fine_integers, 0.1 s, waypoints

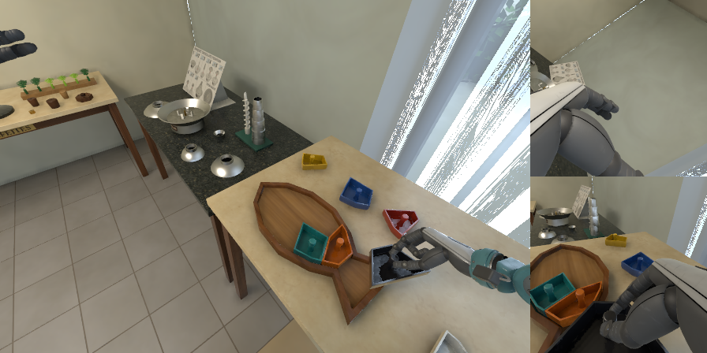R 433 -221 120, -6 62 -79, 100 10 0, 5, tips 15 32 125, 16 59 126, 6 45 62. L 365 400 529, 54 -82 17, -84 -53 9, 96, tips 15 12 123, 21 -106 124, 4 -106 125. Base. Camera 124 17 610, 71 15 -69, 20 -98 0
43251,-22105,12000,-17347,-19118,-5970,477,1534,3239,12467,1559,5940,12561,628,4493,6236,36483,40032,52868,14660,-7074,16617,9600,1512,1193,12311,2122,-10561,12426,408,-10615,12531,0,0,0

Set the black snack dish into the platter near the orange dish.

43107,-19627,11817,-15570,-20310,-5337,0,1704,4642,12013,1807,4447,12044,624,4492,6223,36407,40040,52858,14676,-7069,16613,9600,1511,1192,12311,2123,-10561,12426,408,-10614,12531,-28,-4,-1
